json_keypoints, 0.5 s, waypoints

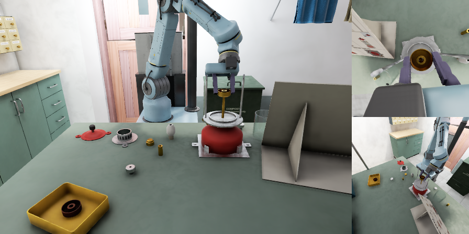R 478 305 202, 58 2 -82, 1 -100 -1, 41. Base. Camera 1184 180 405, -92 -7 -39, -6 100 -3
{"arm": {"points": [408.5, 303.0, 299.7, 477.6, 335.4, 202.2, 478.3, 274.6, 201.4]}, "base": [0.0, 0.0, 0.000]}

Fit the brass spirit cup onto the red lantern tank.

{"arm": {"points": [408.3, 303.8, 255.5, 477.5, 331.7, 158.0, 478.0, 280.0, 157.3]}, "base": [0.0, 0.1, 0.000]}
